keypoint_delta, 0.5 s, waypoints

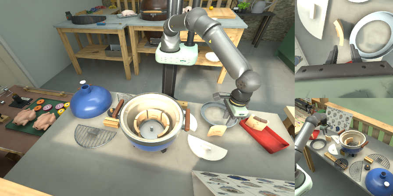R 356 526 396, 2 100 0, 8 0 100, 32. Base. Camera 644, -3 68 73, 100 4 0

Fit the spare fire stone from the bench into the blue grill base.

R475505495500501501491501501 B500500500
